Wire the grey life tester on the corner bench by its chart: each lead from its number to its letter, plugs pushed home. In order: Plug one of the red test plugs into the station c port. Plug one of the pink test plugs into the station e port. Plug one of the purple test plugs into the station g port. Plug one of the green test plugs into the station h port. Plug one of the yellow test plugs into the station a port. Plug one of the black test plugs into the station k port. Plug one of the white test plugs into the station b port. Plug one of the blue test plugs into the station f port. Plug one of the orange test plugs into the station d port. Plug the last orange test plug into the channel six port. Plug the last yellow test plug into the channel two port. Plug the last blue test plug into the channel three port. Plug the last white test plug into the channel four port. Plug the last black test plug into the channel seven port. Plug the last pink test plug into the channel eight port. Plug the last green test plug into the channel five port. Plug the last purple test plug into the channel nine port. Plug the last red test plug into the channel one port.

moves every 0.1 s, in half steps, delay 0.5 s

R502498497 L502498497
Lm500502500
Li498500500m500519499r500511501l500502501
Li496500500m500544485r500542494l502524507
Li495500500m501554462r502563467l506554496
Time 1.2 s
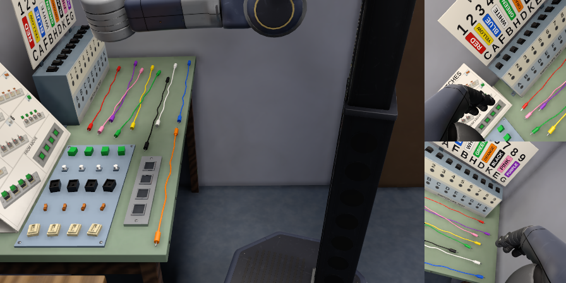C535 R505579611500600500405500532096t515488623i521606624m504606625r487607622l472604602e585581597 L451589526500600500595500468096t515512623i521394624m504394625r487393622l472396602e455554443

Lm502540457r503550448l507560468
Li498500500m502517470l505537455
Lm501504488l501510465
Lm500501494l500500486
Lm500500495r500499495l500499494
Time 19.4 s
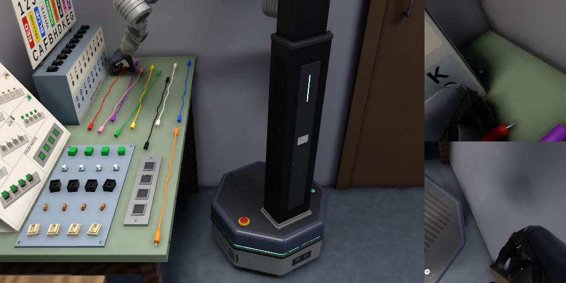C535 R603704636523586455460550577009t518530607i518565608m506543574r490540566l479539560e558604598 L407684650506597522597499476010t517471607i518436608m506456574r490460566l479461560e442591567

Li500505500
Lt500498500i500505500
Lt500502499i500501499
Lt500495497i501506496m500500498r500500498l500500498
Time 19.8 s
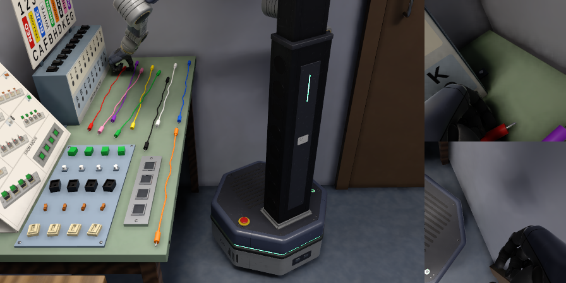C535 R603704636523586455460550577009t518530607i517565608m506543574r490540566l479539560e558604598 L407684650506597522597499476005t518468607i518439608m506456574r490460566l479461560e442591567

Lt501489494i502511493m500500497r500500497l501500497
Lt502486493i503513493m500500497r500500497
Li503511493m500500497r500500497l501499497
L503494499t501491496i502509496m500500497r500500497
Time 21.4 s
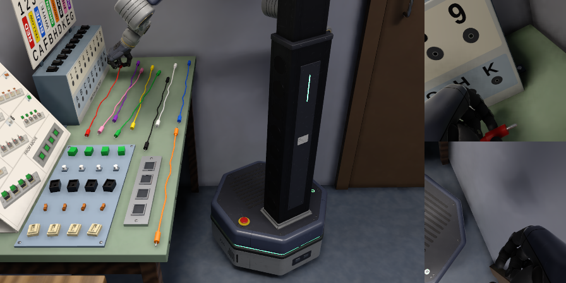C535 R603704636523586455460550577009t518530607i518565608m506543574r490540566l479539560e558604598 L407674635500597523599497513001t517466606i518443608m507456563r490459557l478459551e447591556

L508486413502440497500r500499500e513490473
L507486412502442497500e499472474
L507486412502442497500e504476472
L506484413504440498500e519492474
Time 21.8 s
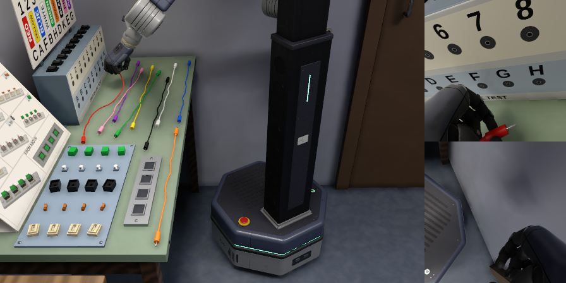C535 R603704636523586455460550577009t518530607i517565608m506543574r490540566l479539560e558604598 L408671616493597523584493554001t518465605i519444608m507455563r490458556l478458551e456595547

L506484416504442498500e510482474
L502490423504446498500t502488494i503512493e491464479
L492504440504456498500t502486493i503513491e489476491
L483518461501468498500t501489494i502511493
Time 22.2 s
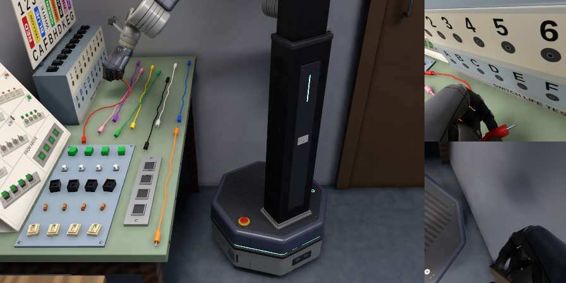C535 R603704636523586455460550577009t518530607i518565608m506543574r490540566l479539560e558604598 L409668596486597520552490585001t518465606i519444608m507455563r490457556l478458551e458591541

L478526483501480498500t501494497i502507496r500500499
L480524495500490500500t501495498i499506497
L488512500500496500500
Li499506496
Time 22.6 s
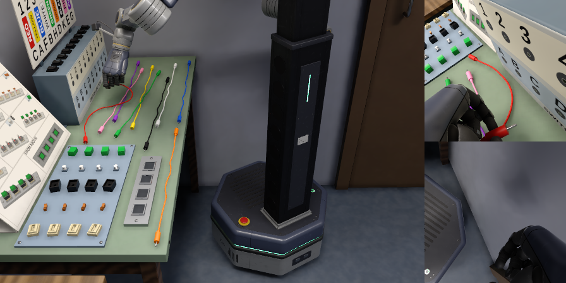C535 R603704636523586455460550577009t518530607i518565608m506543574r490540566l479539560e558604598 L408666580480597516514486598001t518465606i519444608m507455563r490457556l478458551e459586536

hold
hold
hold
L491498500500498504500
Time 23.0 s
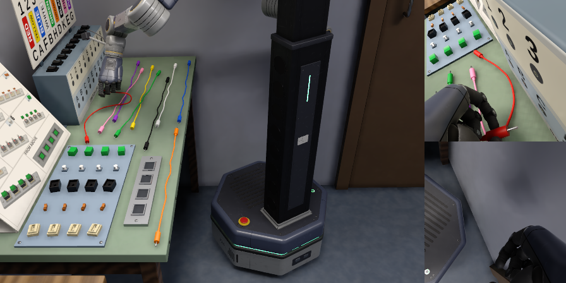C535 R603704636523586455460550577009t518530607i518565608m506543574r490540566l479539560e558604598 L404671578479597515504486599001t518466606i519443608m507455563r490457556l478458551e458589540

L482498499
L479498500500498504500
L478498502
L481498501500500500500
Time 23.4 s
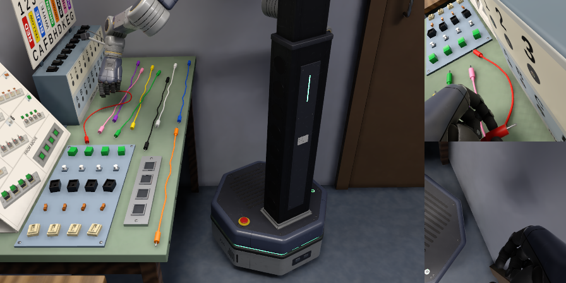C535 R603704636523586455460550577009t518530607i518565608m506543574r490540566l479539560e558604598 L404671578479597515504486599002t518466606i519443608m507455563r490457556l478458551e458589540

L484498500
L486498501
L487498502500498500500e488494509
L487498499500494500500e486496513
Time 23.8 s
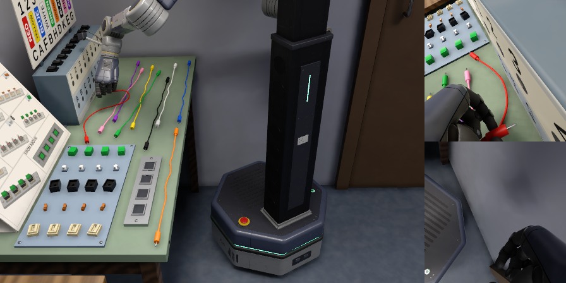C535 R603704636523586455460550577009t518530607i518565608m506543574r490540566l479539560e558604598 L399671578476596514503486599002t518466606i519443608m507455563r490457555l478458551e456589541

L486498501500492500500e488498514
hold
Lt502493497i502508496
L498498499t502491496i502509495
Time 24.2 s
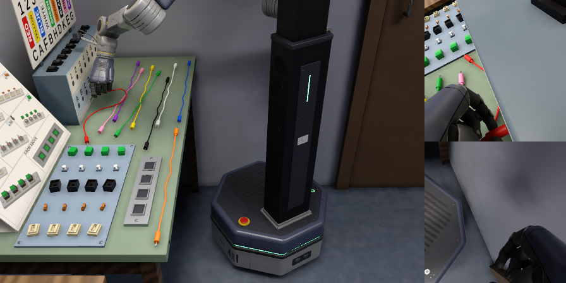C535 R603704636523586455460550577009t518530607i518565608m506543574r490540566l479539560e558604598 L396671578477596514503486599002t518466606i519443608m507455563r490457555l478458551e455589543

Lt502490495i502511494
Lt503488494i502512493
Lt503484491i503516490
L496498500500498500500t504477485i505522483m500500501r500500501
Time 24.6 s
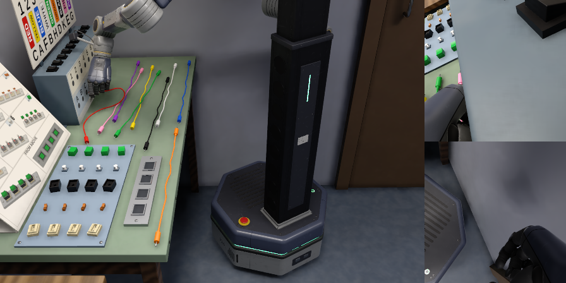C535 R603704636523586455460550577009t518530607i518565608m506543574r490540566l479539560e558604598 L394671578477596513499486599001t517466606i519443608m507455563r490457555l478458551e452589545

L493498501500494500500t504476484
L491498500500494500500t505474483i506523482
L491498500500494500500m500500499r499500500
L489496499500494500500
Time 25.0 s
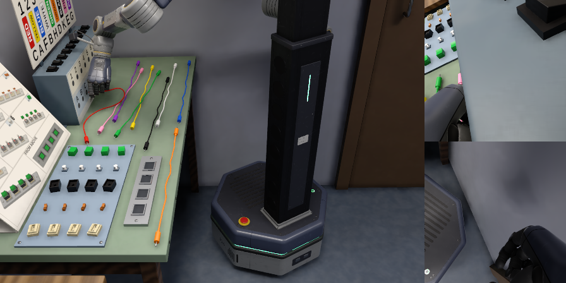C535 R603704636523586455460550577009t518530607i518565608m506543574r490540566l479539560e558604598 L394671578477596513499486599001t517465606i519444607m507455563r490457555l478458551e452589545

L487496499500492500500
L482498499500492500500
L479498500500490500500
L478498499500490500500
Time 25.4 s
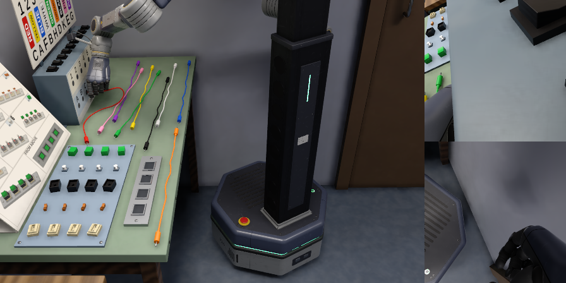C535 R603704636523586455460550577009t518530607i518565608m506543574r490540566l479539560e558604598 L393671578477596512495486599000t516464606i519444607m507455563r490457556l478458551e451589547

L479496500500490500500
L479496500500494500500
hold
hold
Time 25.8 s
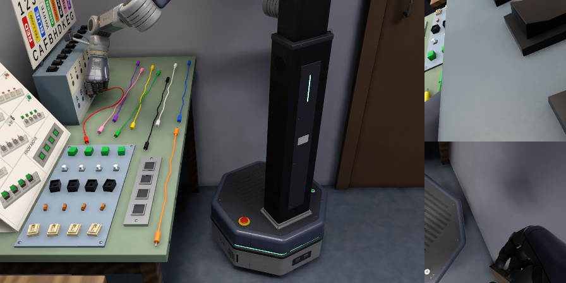C535 R603704636523587455460550577009t518530607i518565608m506543574r490540566l479539560e558604598 L391671578477597511488486598000t515464606i519444608m507455562r489457556l478458551e450589549

hold
L494498499t504487493i503514492
L505500499t501500500i500501500
L507500499t500501500i500499500
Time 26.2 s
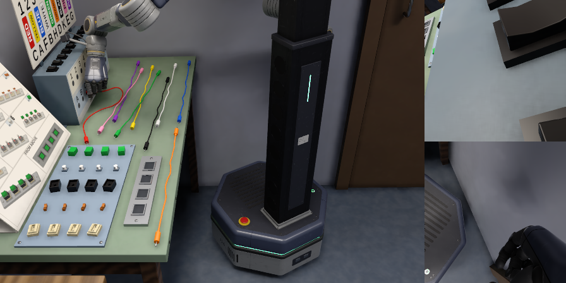C535 R604704636523587455460550577009t518530607i518565608m506543574r490540566l479539560e558604598 L391671578478597510483486598000t514464605i518444608m507455562r489457556l478458551e449590551

L507498499t500502500i500497500
L514488499t500504500i500497500
L523474499500504500500t500507501i499493499m500501503r500501502l500501501e506488478
L533464498500512500500t502505500m500501506r500502504l501502505
L540464498498520499500t503502500i499497500m500500507r500501503l500501503
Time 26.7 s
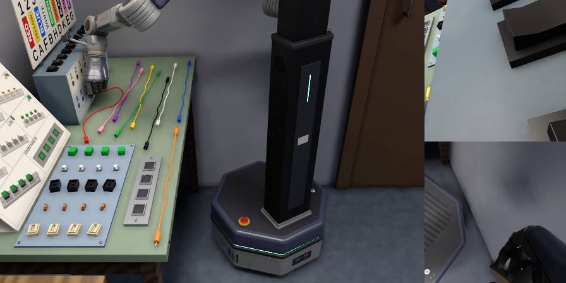C535 R603704636523586455460550577009t518530607i518565608m506543574r490540566l479539560e558604598 L391671578477597510484486598000t514465606i518443608m507455562r489457556l478458551e450590550

L548468504497534501500t503499500m500500506r501503504l501502503
L552474514497546501500m500500505r500501505l501502503e522476457
L546488536496554500500m500501504e508478474
L535500557495558501500r500499503e492484498
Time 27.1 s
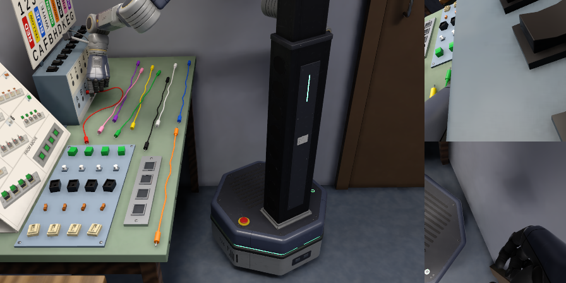C535 R603704636523586455460550577009t518530607i518565608m506543574r490540566l479539560e558604598 L393668578477597510485486598007t514469606i518438608m507455563r490458557l478458551e451589547

L528508569496558502500l500500501e483488509
L524510571496558502500r500500501l500500501e480490514
L524510571496560502500r500500501e478492518
L525510569496560502500l500499501e476488518
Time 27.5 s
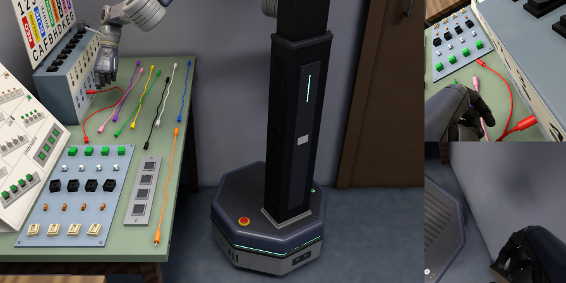C535 R603704636523586455460550577009t518530607i518565608m506543574r490540566l479539560e558605598 L404661580480597514514488598010t517471606i517435608m507456572r490461563l479462557e456584537

L525510569498560503500e475488520
L524510571500560504500e476488521
L524510571500558504500e477490524
L527510570498558503500e475490527
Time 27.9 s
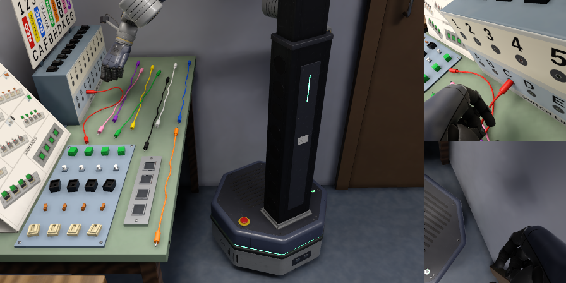C535 R603704636523586455460550577009t518530607i518565608m506543574r490540566l479539560e558604598 L410663595486597518555492583009t517470606i517435608m507457574r490460565l478462558e451581540

L527512573500560504500e477492528
L526512575501558505500e476492535
L525516574500552504500
L525518569500544504500
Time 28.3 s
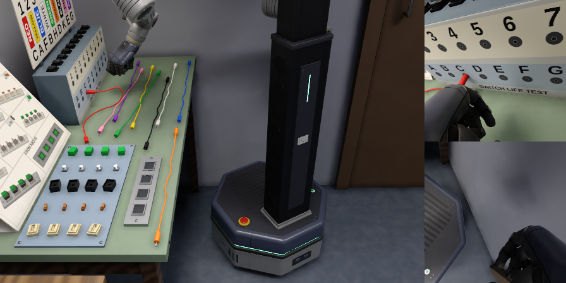C535 R603704636523586455460550577009t518530607i518565608m506543574r490540566l479539560e558604598 L416666611493597521586495550009t517470606i517435608m507457574r490460566l478461559e446579545

L521516556501532503500
L514512540502522501500
L507506520
L504500505
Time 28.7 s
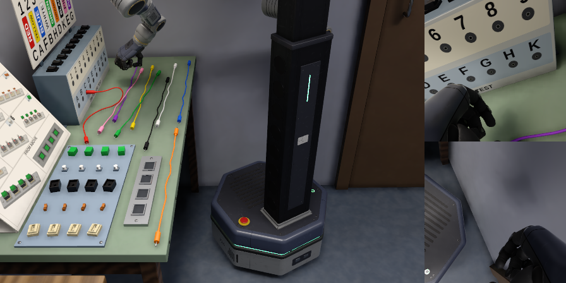C535 R603704636523586455460550577009t518530607i518565608m506543574r490540566l479539560e558604598 L421669627499597522600499509009t517470606i517435608m507457574r490460566l478461559e441578553

hold
hold
L503508506
L505520515
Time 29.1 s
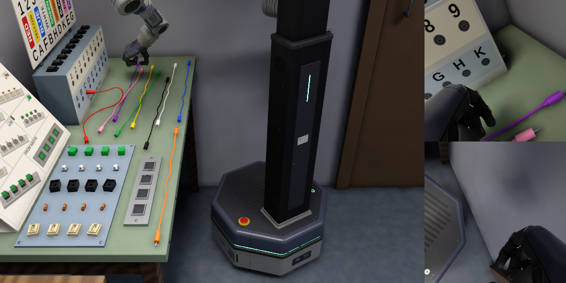C535 R603704636523586455460550577009t518530607i518565608m506543574r490540566l479539560e558604598 L425673638503597522599500487009t517470606i517435608m507457574r490460566l478461559e439580559

L505528519e501522526
L506530522e500522528
L504528516e503522523
L504524509
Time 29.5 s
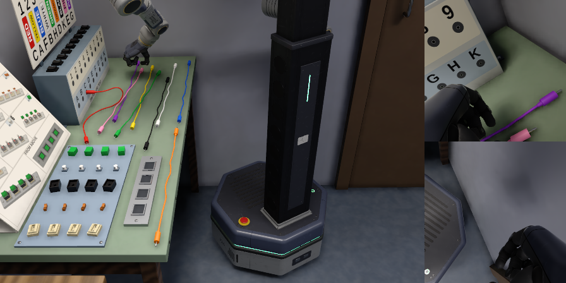C535 R603704636523586455460550577009t518530607i518565608m506543574r490540566l479539560e558604598 L425673638503597522599500487009t517470606i517435608m507457574r490460566l478461559e439581559

L504520505
L503518502e514524499
L502512501
hold
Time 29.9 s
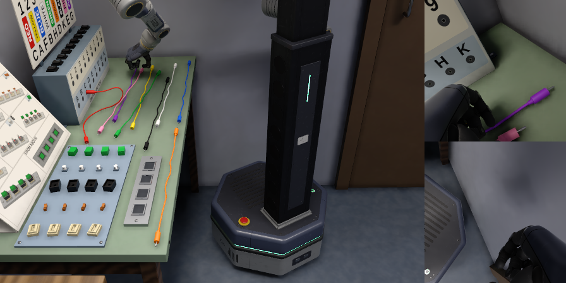C535 R603704636523586455460550577009t518530607i518565608m506543574r490540566l479539560e558604598 L426679643503597522599500487009t517470606i517435608m507457574r490460566l478461559e440586565

hold
Lt501500500
hold
Lt501496500i501504500
